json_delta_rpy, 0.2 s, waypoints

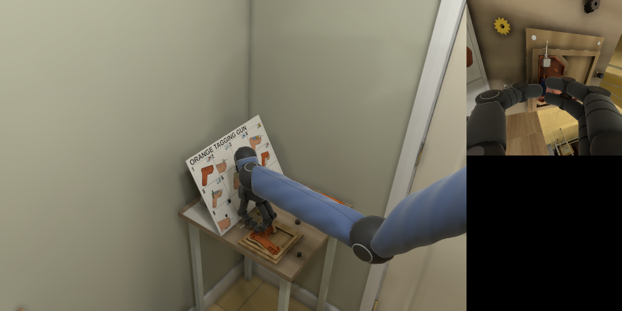R 670 -645 35, -26 19 -95, -91 29 30, 3, tips 0 -14 159, 15 11 160, -15 11 161. Base. Camera 372 378 1056, 30 -78 -56, -94 -35 -1

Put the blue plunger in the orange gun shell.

{"arm": {"position": {"x": 0.6, "y": -2.1, "z": -1.5}, "grip": 0.00, "thumb": {"thumb_x": 0.0, "thumb_y": 2.3, "thumb_z": -0.9}, "index": {"index_x": 0.0, "index_y": -2.5, "index_z": -1.2}, "middle": {"middle_x": 0.0, "middle_y": -1.9, "middle_z": -0.5}}}
